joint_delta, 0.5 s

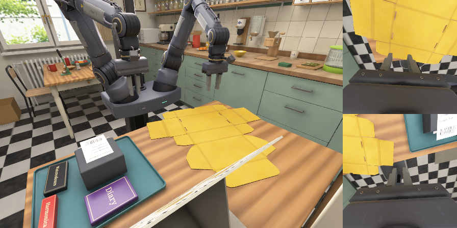R joints -16 9 -3 107 -21 70 31, 384 -200 192, -1 0 -100, -17 -99 1, 16. L joints -19 23 -9 100 -18 62 7, 446 171 142, 0 -1 -100, -22 -98 1, 41. Torso joints 513. Base. Camera 947 -424 419, -72 50 -49, 58 81 -2

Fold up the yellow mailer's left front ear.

R389633542561489363774484 L644536475549482362309460 B500500500
